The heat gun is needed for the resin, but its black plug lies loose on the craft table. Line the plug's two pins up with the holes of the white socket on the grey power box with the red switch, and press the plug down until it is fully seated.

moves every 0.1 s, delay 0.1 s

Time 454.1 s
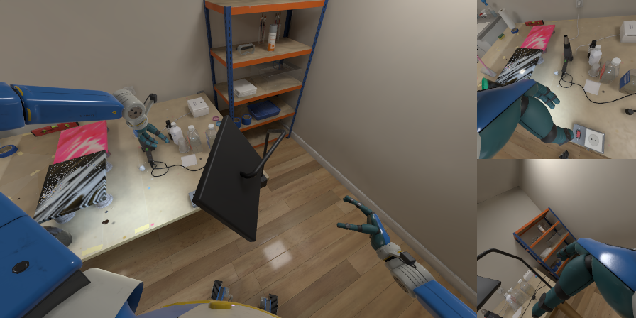C548 R591644318417509556556499583096t515488623i521606624m504606625e616598203 L417622385547587514586458471058t515489625i521416626m504417625e384534302

B502568412
B502569411
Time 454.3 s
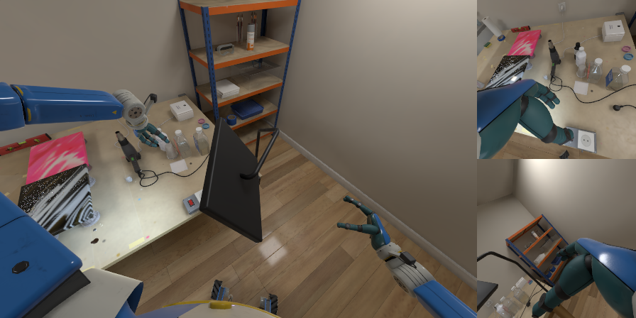C548 R591645318418509556556499583096t515488623i521606624m504606625e616598202 L417622385547587514586458471058t515489625i521416626m504417625e385534302

B501566414
B501565414
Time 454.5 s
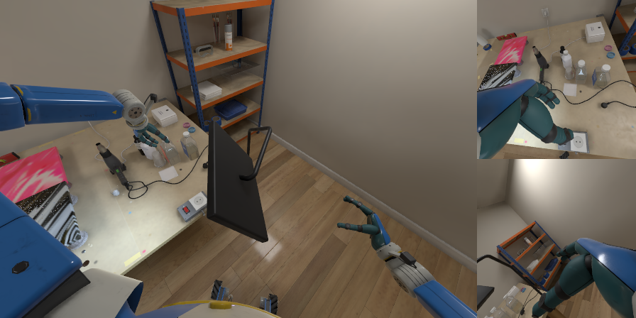C548 R591645318418509556556499583096t515488623i521606624m504606625e616598202 L417622385547587514586458471058t515489625i521416626m504417625e385534302

B501563418
B501561421
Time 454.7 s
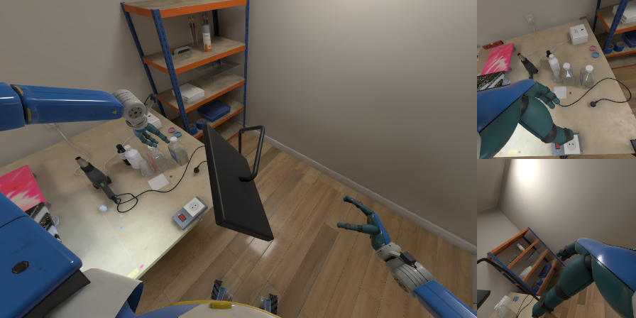C548 R591644318418509556556499583096t515488623i521606624m504606625e617598202 L417622385548587514586458471058t515489625i521416626m504417625e385534302

B501558424
B501555428
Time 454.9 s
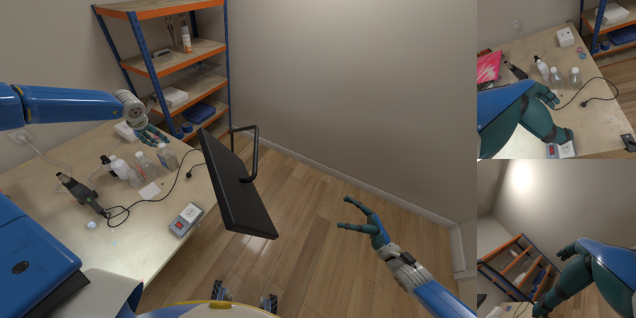C548 R591644318418509556556499583096t515488623i521606624m504606625e617598202 L417622385548587514586458471058t515489625i521416626m504417625e385534302

B501550435
B500546440
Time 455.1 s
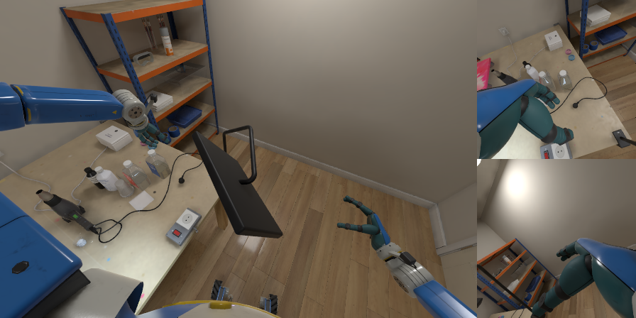C548 R591644317418509556556499583096t515488623i521606624m504606625e617598202 L417623385548587514586458471058t515489625i521416626m504417625e386534301

B500541446
B499537451
